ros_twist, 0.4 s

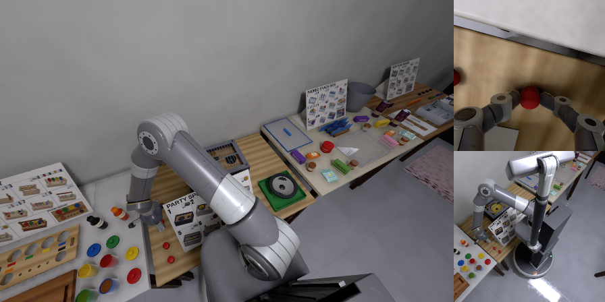R 385 384 26, 0 0 -100, 95 31 0, 25, tips 0 -24 176, 30 119 161, 0 23 178, -30 119 162. Base. Camera 13 132 942, 61 -21 -77, -32 -95 0

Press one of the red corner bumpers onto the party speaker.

twist: {linear: {x: 0.000, y: 0.000, z: 0.007}, angular: {x: 0.00, y: 0.00, z: 0.00}}
gripper: {position: 0.010}
thumb: {thumb_x: 0.000, thumb_y: 0.003, thumb_z: -0.003}
index: {index_x: 0.000, index_y: -0.025, index_z: 0.016}
middle: {middle_x: 0.000, middle_y: 0.000, middle_z: 0.000}
ring: {ring_x: 0.000, ring_y: -0.024, ring_z: 0.017}
cmd_vel: {linear: {x: 0.000, y: 0.000}, angular: {z: 0.000}}
